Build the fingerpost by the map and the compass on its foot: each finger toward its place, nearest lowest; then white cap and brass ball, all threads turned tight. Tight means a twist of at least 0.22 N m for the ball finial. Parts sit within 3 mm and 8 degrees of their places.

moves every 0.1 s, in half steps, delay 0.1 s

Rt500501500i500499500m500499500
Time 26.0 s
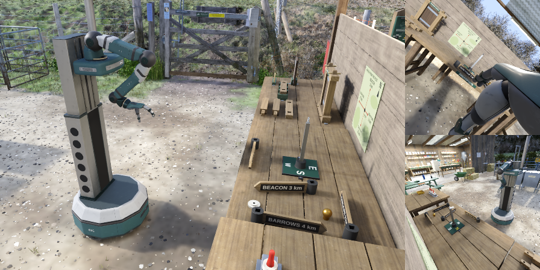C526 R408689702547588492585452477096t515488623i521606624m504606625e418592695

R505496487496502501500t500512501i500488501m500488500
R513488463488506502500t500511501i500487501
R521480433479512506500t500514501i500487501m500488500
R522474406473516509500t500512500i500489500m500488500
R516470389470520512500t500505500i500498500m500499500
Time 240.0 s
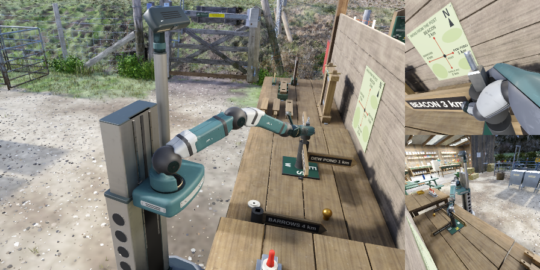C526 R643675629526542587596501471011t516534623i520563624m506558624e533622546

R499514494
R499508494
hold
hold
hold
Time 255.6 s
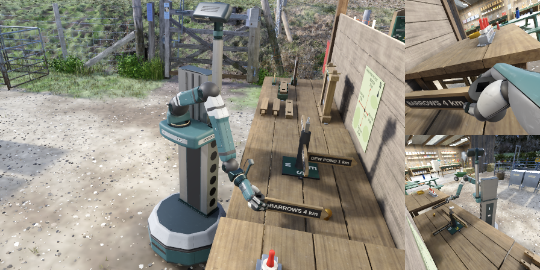C526 R569702508584548475472500404011t513535622i520561623m504560625e506605589

R502404561500494500500t506520492i500496499m500487494
R502408563500492500500
R502412563500492500500
R501422555
R498438543500494502500
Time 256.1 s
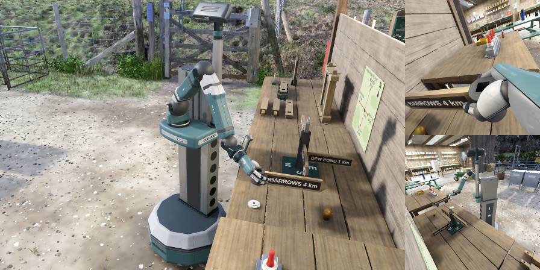C526 R569679523585548480477500403010t514535622i520561623m504560625e499585604

R500460531
R503480516
hold
hold
hold
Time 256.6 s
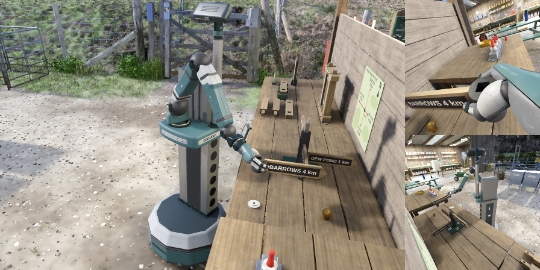C526 R569670529585549482479500402010t514535622i520561623m503560625e496578611

R486494513501502496500
R476492525505504493500
R473490530507504493500
R479490527507504493500
R487494515
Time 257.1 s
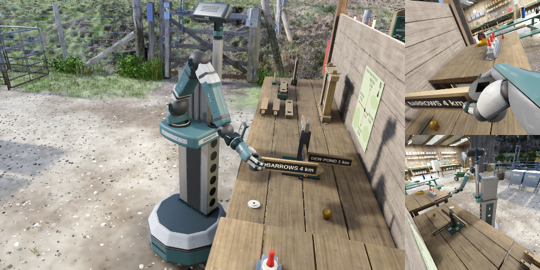C526 R566669533587546481477504403010t514535622i520561623m503560625e494576613

hold
hold
Rt505520493m501487493
R498496502
B504500503
B510500509
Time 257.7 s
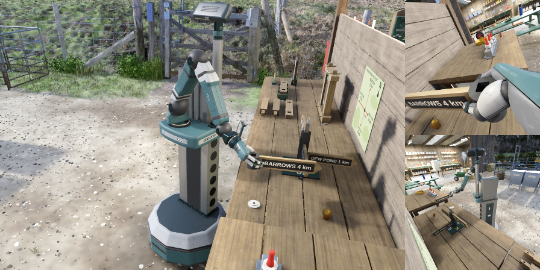C526 R565669535588544481476506403010t514535622i520561623m503559624e493576614

B518500517
B525501523
R498496500 B532501529
B539501534
R498496500 B545501539
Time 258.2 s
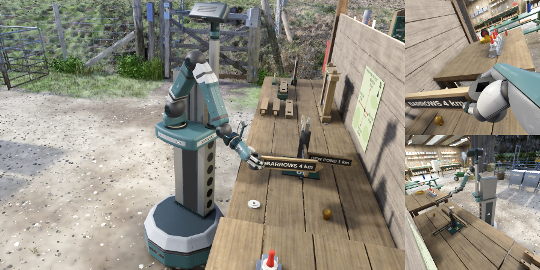C526 R567669534589544487483506402011t514535622i520561623m503559624e490576608

B551502546
B556503552
B561503557
R498496500 B565503559
B569504563
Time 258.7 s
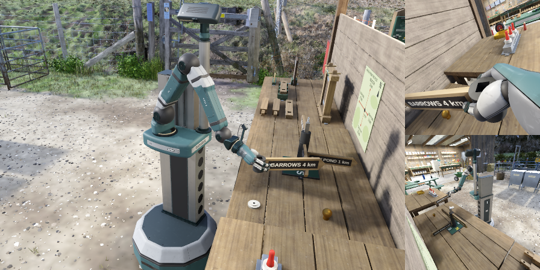C526 R571669530590544503500506400010t514535622i520561623m503559624e482576590

Ri500497500m501486493 B572504566
B574505568
B574505568
B575505569
B574505567
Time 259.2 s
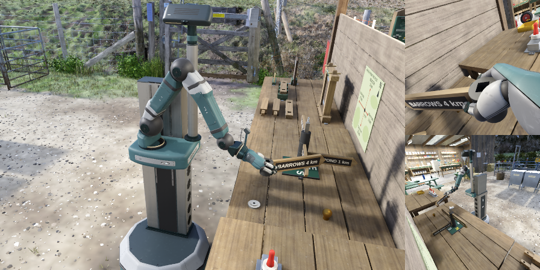C526 R578669527586544525525506403011t514535622i520562623m502559624e478576563

R498496500 B574505567
B572505566
B570505563
B567504561
B563504555
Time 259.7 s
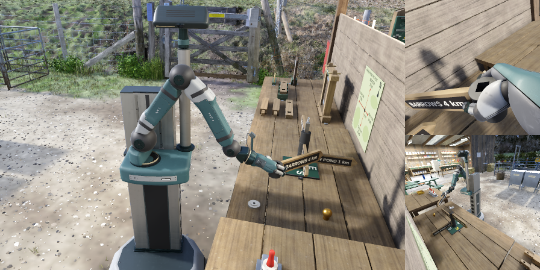C526 R586669525578544545548506412011t514535622i520562623m502559624e479576535

B558503552
R498496500 B552503548
B546503542
B541502537
B535502529
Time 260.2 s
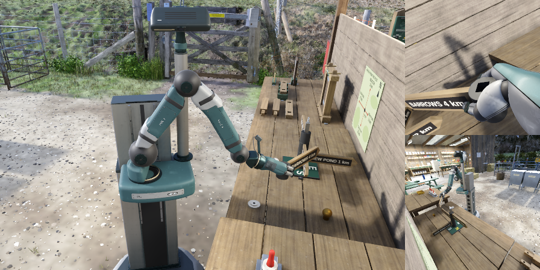C526 R592669525568544559564506423011t514535622i520562623m502559624e486576514

R498496498 B528501523
R498496498 B520501516
Rt504520493i500495499m503486492 B513501509
B506501505
B501501508
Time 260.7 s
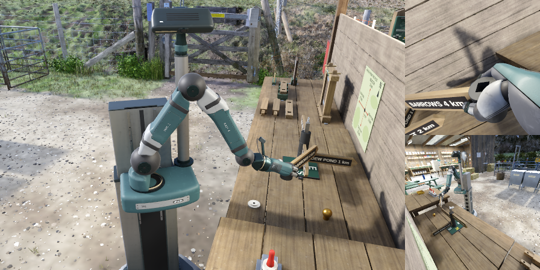C526 R595669524563544564570506428011t514535622i520562623m503559624e490576505

R498496498 B499501522
R498496500 B500501541
R498496500 B501501556
B501501565
R498494500 B500501571
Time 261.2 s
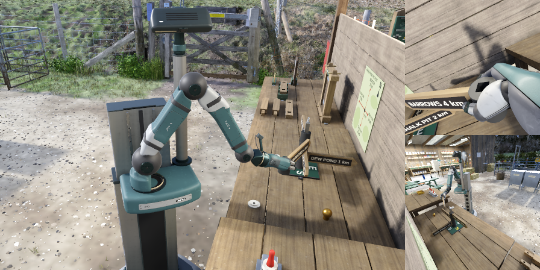C526 R594669538556544570576506435011t514534622i520562623m505559624e491576509

B500501572
B500501572
B501501566
B500501556
B500501542
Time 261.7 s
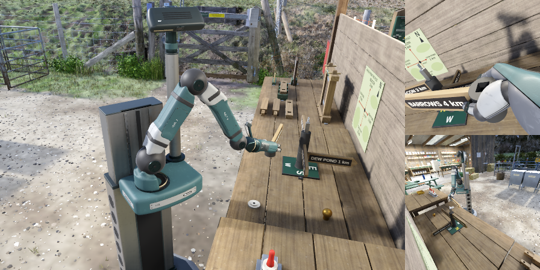C526 R583669576536544582590506457011t514534622i520562623m505559624e491576522

R499496496 B499501528
B499501512
R499496494
hold
hold
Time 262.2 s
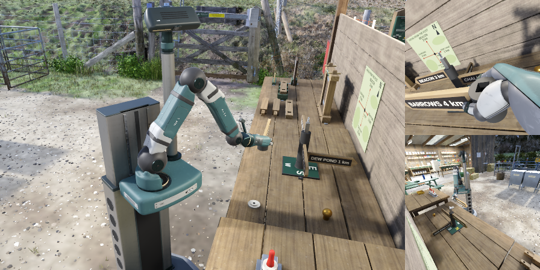C526 R577669588529544585593506465011t514534622i520562623m505559624e490576526

hold
R497520505 B500500500
R494546509500498500500
R491572516500496500500
R490584520500496498500
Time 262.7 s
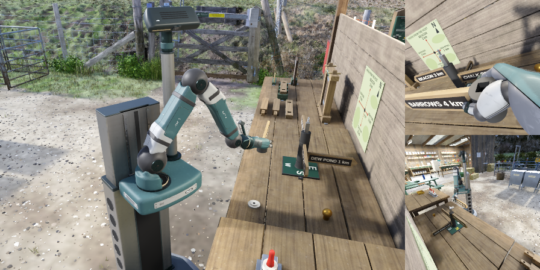C526 R577674589529544585594506465011t514534622i520562623m505559624e493578528

R488586521500494498500
R488580521
R491564514500496500500
R492546510
R495524505
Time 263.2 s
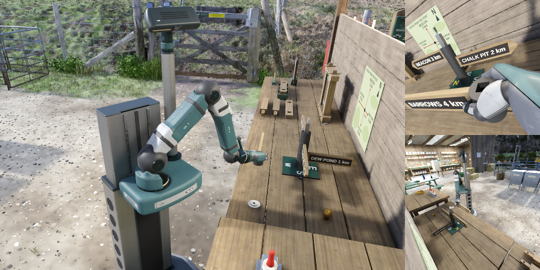C526 R574696594526543586595505469011t514534622i520562623m505559624e505592539

Rt505520493i500496499m499485492
hold
hold
Rm502487493
hold
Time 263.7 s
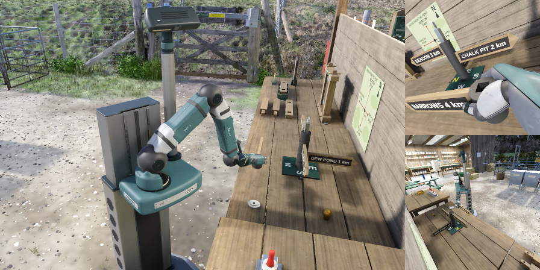C526 R574699595525543587595505470011t514534622i520562623m502558623e507595540

R500510498502500498500
R500540498505500495500
R500566498507500495500
R500578498
R500572498502500498500
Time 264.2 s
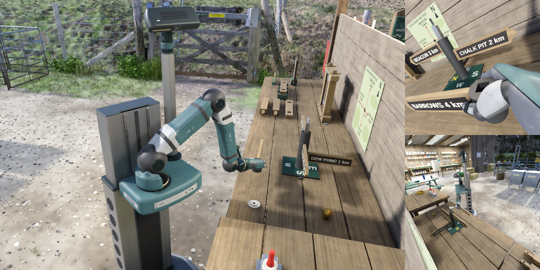C526 R574707595527540588595503470011t515534622i520562623m502558623e511603543

R499556496
R499538496
R499526496
R500516498
hold
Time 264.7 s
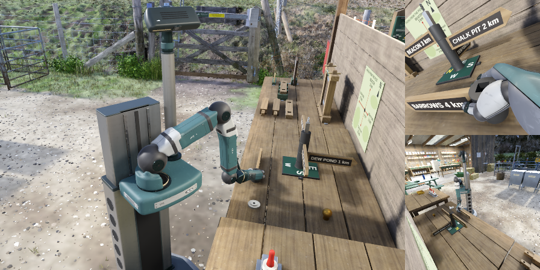C526 R574721595527539588595503470011t515534622i520562623m502558623e517617547

hold
R500498498500500500500t502515495i500498499m502490495
Rt501505499i500499500m501496499
R500496500t500499500i500501500m500501500
R498494500t500497500i500503500m499503500
Rt500496500i500505501m499505500
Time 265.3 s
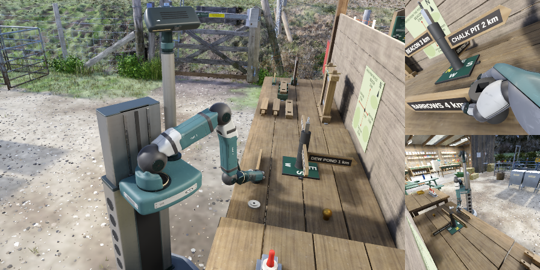C526 R574722595527538588595503469014t515532623i520563623m502560624e517618547

R498496498t500481501i500520502m499521501
Rt500477501i500528501m501520501
R500494498t500481501i501528499m502517501
R500474498i501508500m502509501
R500450498i500495500
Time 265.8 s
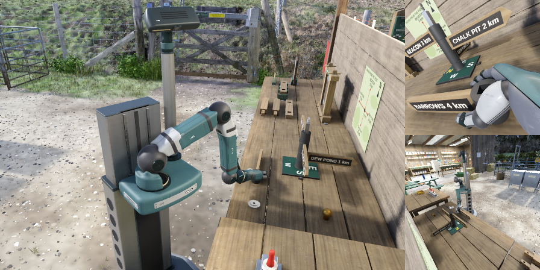C526 R574720595527539588595503470063t515510624i521594624m503582625e517616547

R500426498i500491501m501503500
R503416493498500498500
R518428466485502497500
R535448432471504498500
R544470403459506498500
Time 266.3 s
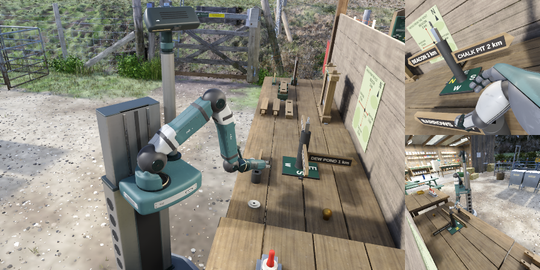C526 R576703590529545585595499468063t515508624i521585625m504586625e511601541

R543484387455504499500
R537490380453504499500
R532490377454502503500
R526490376454500505500
R519488372456500507500
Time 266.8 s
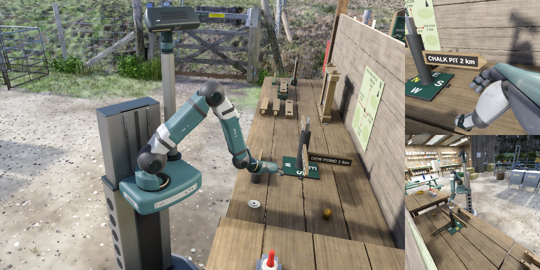C526 R586700560531574559594487468063t515508624i521585625m504586625e508588525

R509486374457498511500
R503484373460496512500
R495482374460496514500
R491482373462494516500
R483480375465492517500
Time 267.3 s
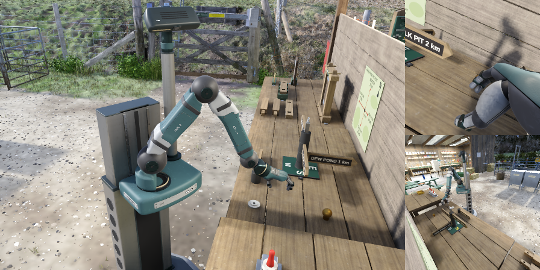C526 R586697527520594529596487477063t515508624i521585625m504586625e501579510

R475478376467492517500
R471478387471490518500
R472478400475490517500
R476482421480492514500
R480486443486494511500
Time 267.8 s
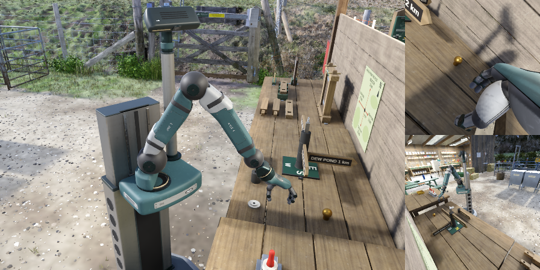C526 R579692498504600504599496487063t515508624i521585625m504586625e492573501

R489492467
hold
R499500496
hold
hold
hold
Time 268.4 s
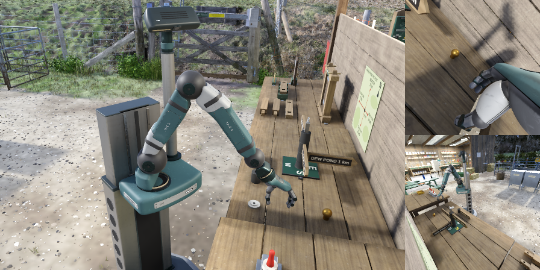C526 R576691493500600500599500489063t515508624i521585625m504586625e489572499

B499500499
B496500494
B492500487
B487500479
B482500473
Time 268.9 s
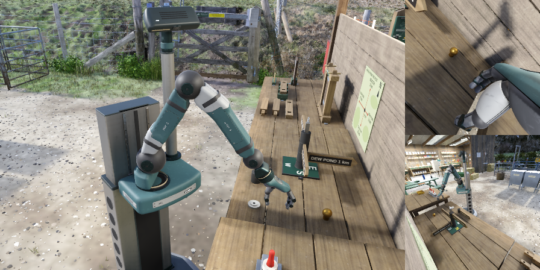C526 R574691491500600500599500486063t515508624i521585625m504586625e488572499

B477501467
R498500500 B473501461
R498500498 B469501455
B466501449
B462502442
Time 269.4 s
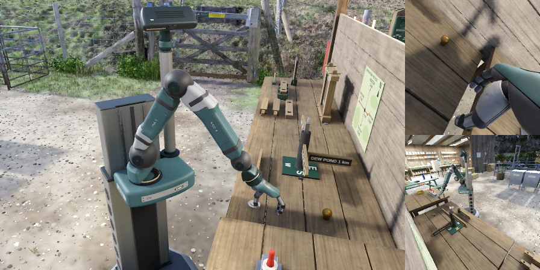C526 R561691483500600500596500472063t515508624i521585625m504586625e478572503

R500500498 B458502436
B455503432
B452503427
B451504423
B449504421
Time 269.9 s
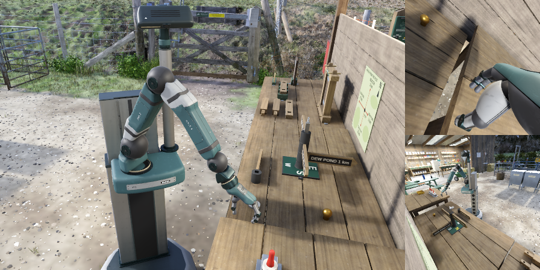C526 R537691473500600500586500449063t515508624i521585625m504586625e462572513

B447504419
B444504417
B444505414
R500500498 B443505412
B443505413
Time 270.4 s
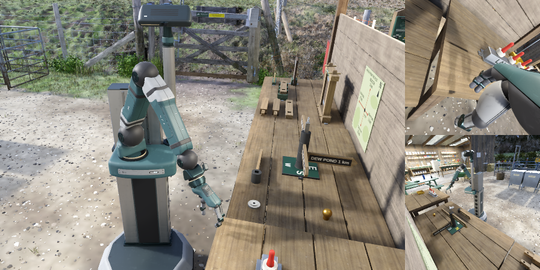C526 R504691470500600500567500425063t515508624i521585625m504586625e445572531

B443505415
B444505414
B445505416
B446505418
B448505421
